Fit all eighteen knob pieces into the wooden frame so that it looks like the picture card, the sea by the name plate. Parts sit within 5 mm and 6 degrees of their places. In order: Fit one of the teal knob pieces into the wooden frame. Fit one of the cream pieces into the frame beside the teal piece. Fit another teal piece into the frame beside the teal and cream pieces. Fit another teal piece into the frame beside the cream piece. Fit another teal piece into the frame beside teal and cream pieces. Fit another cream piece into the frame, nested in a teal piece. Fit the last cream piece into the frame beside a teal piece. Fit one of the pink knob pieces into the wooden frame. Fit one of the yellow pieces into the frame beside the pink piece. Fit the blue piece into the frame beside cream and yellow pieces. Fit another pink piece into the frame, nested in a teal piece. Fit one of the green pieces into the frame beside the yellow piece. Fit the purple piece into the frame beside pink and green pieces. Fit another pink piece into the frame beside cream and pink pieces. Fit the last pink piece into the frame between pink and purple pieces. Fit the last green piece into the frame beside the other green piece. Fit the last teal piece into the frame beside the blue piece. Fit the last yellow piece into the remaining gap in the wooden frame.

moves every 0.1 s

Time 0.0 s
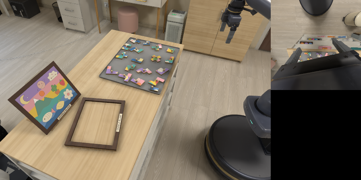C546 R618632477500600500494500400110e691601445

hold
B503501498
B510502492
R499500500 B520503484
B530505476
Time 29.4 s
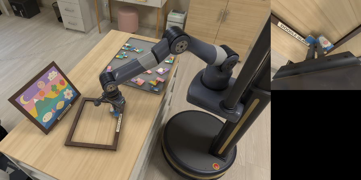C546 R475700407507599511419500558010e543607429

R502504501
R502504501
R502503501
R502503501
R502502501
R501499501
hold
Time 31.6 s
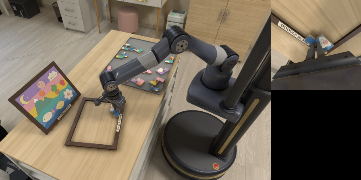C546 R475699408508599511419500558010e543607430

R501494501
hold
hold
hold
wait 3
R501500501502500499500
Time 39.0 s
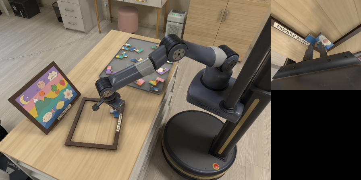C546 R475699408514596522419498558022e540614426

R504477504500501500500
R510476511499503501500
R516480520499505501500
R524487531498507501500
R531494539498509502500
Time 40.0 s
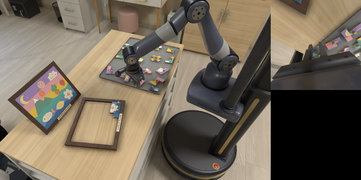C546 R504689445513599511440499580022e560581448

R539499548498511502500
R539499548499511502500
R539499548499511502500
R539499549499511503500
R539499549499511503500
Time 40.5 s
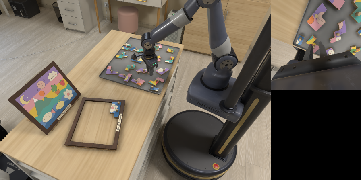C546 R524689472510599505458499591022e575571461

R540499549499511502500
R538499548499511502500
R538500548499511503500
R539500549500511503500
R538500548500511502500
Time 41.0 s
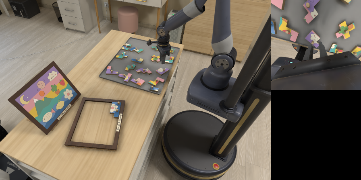C546 R545690499505600501478500598022e588566472

R537501548500511502500
R537506547500511503500
R534510543500510502500
R527514535501508501500
R518515525501505501500
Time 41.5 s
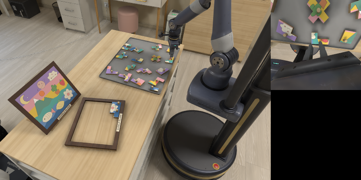C546 R561695522501600500496500600022e594567484

R510512514501503501500
R505508507
hold
hold
R500500500
hold
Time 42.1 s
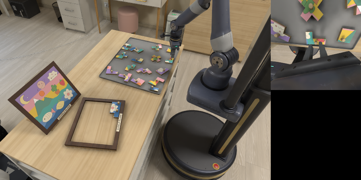C546 R563698525500600500498500600022e593569488

hold
hold
R499500500
hold
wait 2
R500505500
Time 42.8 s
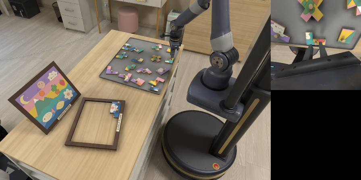C546 R563698525500600500498500600022e593569488

R500510500
R500513500
R501513499
R501509500
R501504500
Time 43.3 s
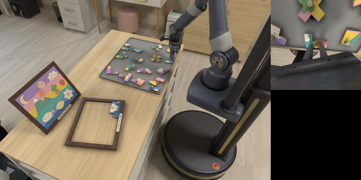C546 R563704524500600500498500600022e590572492

R500501500
hold
hold
R501500500500500500477
hold
hold
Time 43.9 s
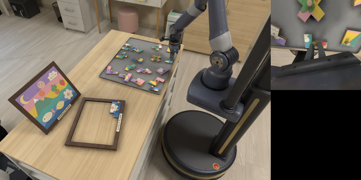C546 R563704525500600500498500600012e589572492

hold
hold
hold
R500495500
R500489500
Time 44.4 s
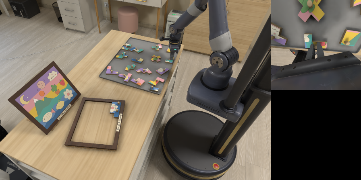C546 R563703525500600500498500600010e590572492

R499480499500499500500
R497475496500498500500
R490474490500495500500
R482478483500492500500
R472486474500487500500
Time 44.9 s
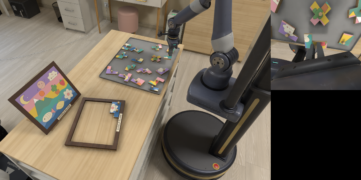C546 R557691519500600501488499599010e594567482

R464493466499483500500
R458498460499481500500
R455500458499479500500
R454501458499479501500
R454500457499479501500
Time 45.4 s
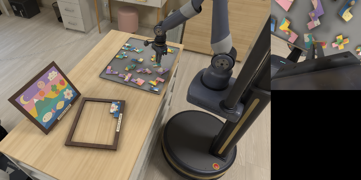C546 R534690496500600501452500588010e585568474

R455500457499479500500
R455500458499479500500
R454501457499479501500
R454501458500479501500
R454500458500479500500
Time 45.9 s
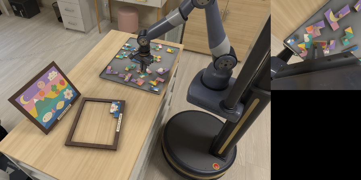C546 R509690472501600501422500562010e572573465

R454500458499479500500
R454500458499479501500
R455500458499479501500
R455500458499479501500
R455500459500479501500
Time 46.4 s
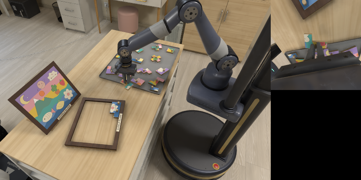C546 R484690448500600501404500527010e556584454

R455500458500479500500
R456501458499479500500
R457504460499480501500
R461506465500482501500
R470507472500486501500
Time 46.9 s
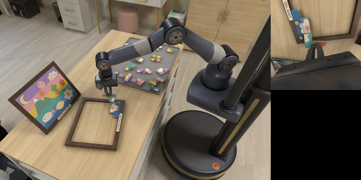C546 R461692426501600501401501490010e541604443

R478508479499490501500
R488506489499494501500
R496504496
hold
R500499500500500500500
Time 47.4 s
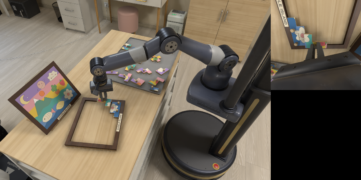C546 R457695421500600500402500482010e536614440

hold
hold
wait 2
R502498501
R503498501
hold
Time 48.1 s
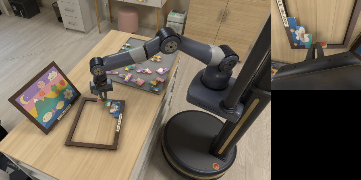C546 R457695421500600500402500482010e536614440

hold
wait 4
R501500500500499500500
R500502501500497500500
R500503501500497500500
R500504501
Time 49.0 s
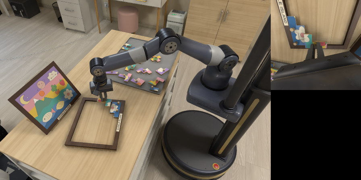C546 R457696421500600501402501479010e536615440

R501504500
R501504500
R501504500
R501503500
R502502500
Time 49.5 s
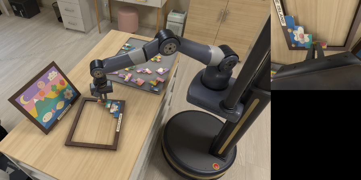C546 R456699421500600501402500479010e535616440

R502502500
R501502500
R501503501
R502503501
R503503501
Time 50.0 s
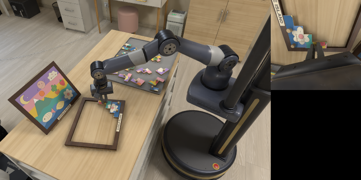C546 R457701422500600501402501479010e535617440

R502502501
R502502501
R501502500
hold
hold
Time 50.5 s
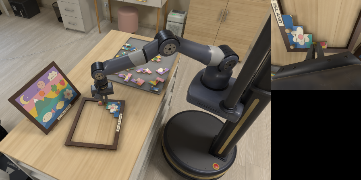C546 R457702422500600500402500479010e535617440

hold
R502500500500500500513
hold
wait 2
R501498501
hold
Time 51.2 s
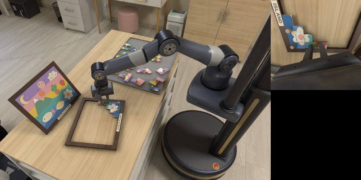C546 R457702422500600501402501479023e535617440

hold
hold
R501495500
R501490500
R501483502
R502478505
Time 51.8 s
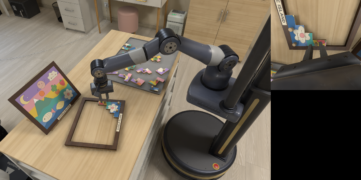C546 R457697422500600501402500479023e536615440

R504476514
R506480524500499500500
R508487537
R510494548499499500500
R511498556
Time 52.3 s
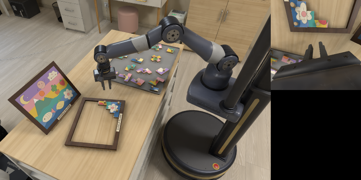C546 R460690441500600500403500478023e539605449

R512499559500499500500
R512499559
R512498560501499500500
R512499560
R513499560500498500500
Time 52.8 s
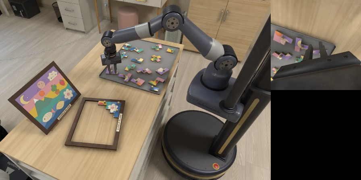C546 R465690474500600500403500476023e543600465

R513499559
R512499560
R512499561501499500500
R513499560
R513500561500499500500
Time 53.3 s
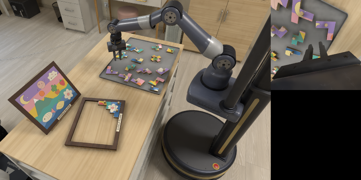C546 R471690508501600500404500474023e545601481

R512501558500498501500
R512505557
R511509552
R509513542
R506513529500499500500
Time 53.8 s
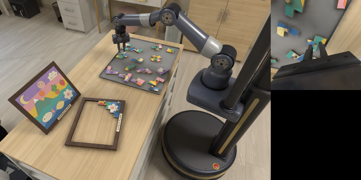C546 R475695535500600500404500472023e546610496

R504510517
R503506507
R501503501
R501501500
hold
hold
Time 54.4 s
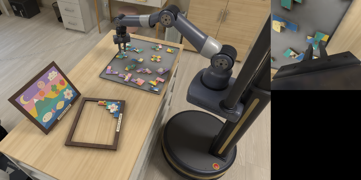C546 R476698538500600500404500471023e546613499

hold
hold
R500499499
hold
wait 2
R501504499
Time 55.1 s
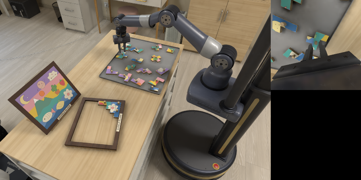C546 R475698538500600500404500471023e546613499

R500508498501500500500
R500511499
R500511500
R501509500
R501504500
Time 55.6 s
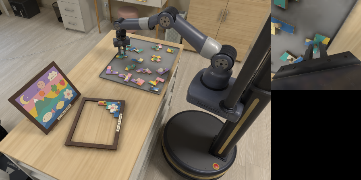C546 R475704538500600501404500471023e545616499

hold
hold
R501499500500500500477
hold
hold
hold
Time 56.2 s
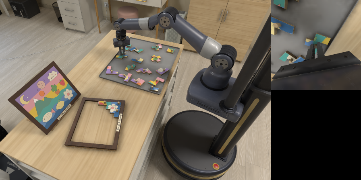C546 R475704538500600501404500471011e545616499

hold
hold
R501495499
R501489499
R500480498
R500474496
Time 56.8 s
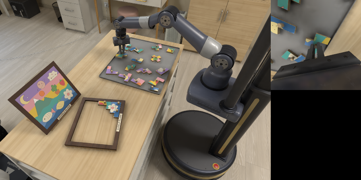C546 R475699537500600501404500471010e545614498

R499473486500499500500
R498477474
R496485460500498500500
R494493449
R493498441499497500500
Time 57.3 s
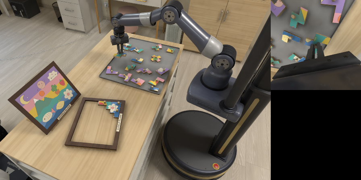C546 R473690520500600501405500469010e547603489

R493499438499497500500
R493499436500497500500
R493499438500497500500
R493499436
R493499438499498500500
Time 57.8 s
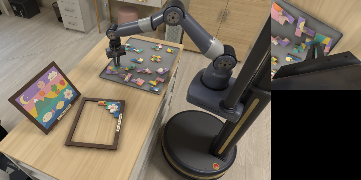C546 R470690485500600501407500464010e546597471

R493499438499497500500
R493499438500497500500
R493498438500497500500
R493499438499497500500
R493499437499497500500
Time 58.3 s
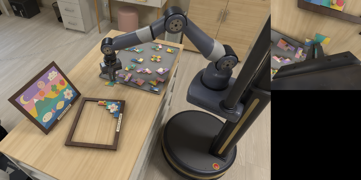C546 R466690451501600501409501459010e543598455

R493499437500497501500
R493499439500497501500
R493501439499498500500
R494503442499498500500
R494505445499497500500
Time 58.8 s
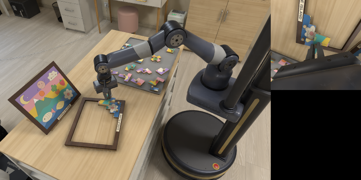C546 R462691416501600500411501455010e540607438

R495506457
R497507469500499500500
R499505483
R500503493
hold
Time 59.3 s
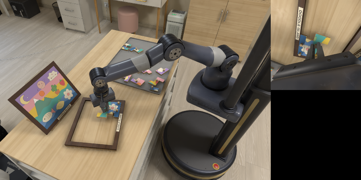C546 R461694401501600500412501453010e538616430

hold
hold
R501499500
hold
hold
R501499501
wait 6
R502499501
hold
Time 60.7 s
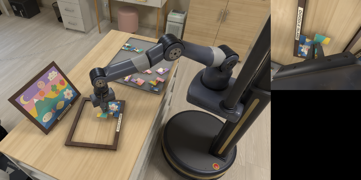C546 R461694402501600500412501453010e538616430

hold
hold
R501500501500499501500
R502502501499498501500
R502504500499498500500
R502505500
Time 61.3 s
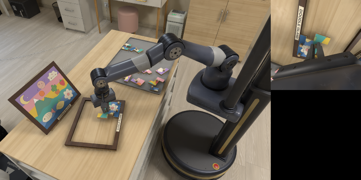C546 R461696402500600499413500451010e538615430

R501505500
R501504500
R501503501
R501503501
R501502500
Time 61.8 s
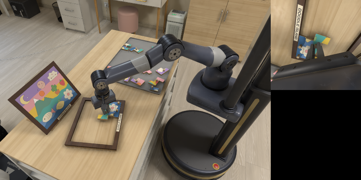C546 R461699402500600500413500450010e538617430

R501502500
R502502500
R502503501
R502503501
R502504501
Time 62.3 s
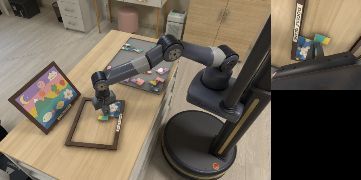C546 R462700402500600500413500450010e538617430

R502504501
R501503501
R501501501
hold
hold
R501500500500500500513
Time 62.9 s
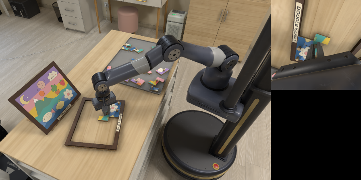C546 R462702402500600500413500450010e537617430

hold
hold
hold
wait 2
R501495501
R501490501
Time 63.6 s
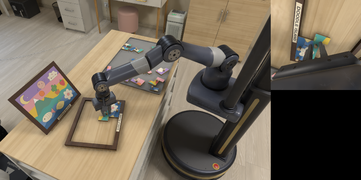C546 R462701402501600500413500450023e537617430

R502483502
R503477505
R506476514
R510481525
R515487538500501500500
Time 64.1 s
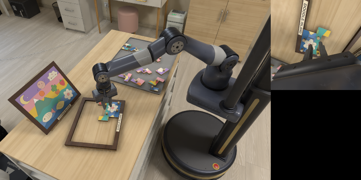C546 R464691408500600500413500450023e541608434

R519493549500502500500
R521497556500502500500
R522499560500502500500
R523499562
R523499562501502500500
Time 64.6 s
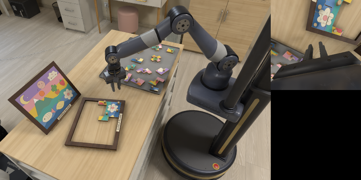C546 R474690439500600499412500453023e548592449

R523499561501502500500
R523499561500502500500
R523499561500502500500
R523499561501502500500
R523499562501502500500
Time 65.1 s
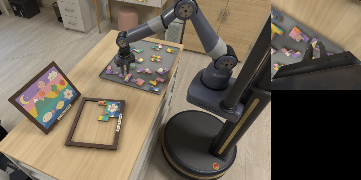C546 R485690473500600499410500457023e556585465

R523498562
R523499561500502500500
R523501560
R522505558501502500500
R519509552501502499500
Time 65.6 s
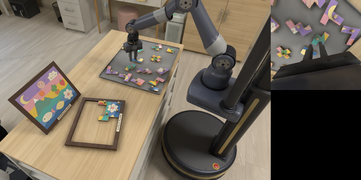C546 R496691507499600499408499460023e561584481

R515512542
R512514531501501500500
R507511516
R504507507
R502503502500500500500
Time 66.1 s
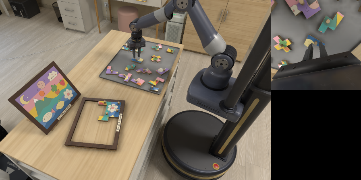C546 R501697521500600500408500461023e561588489

hold
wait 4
R500499499
hold
hold
hold
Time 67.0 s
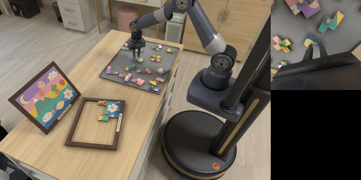C546 R501697521500600500408500461023e560588489

R501504500
R500510500
R500513500
R501513499
R501508499
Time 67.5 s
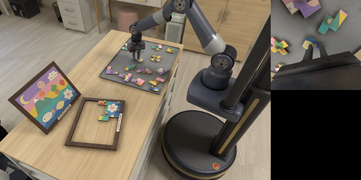C546 R501703521500600500408500461023e558591490

R501504500
hold
hold
R501499500500500500477
hold
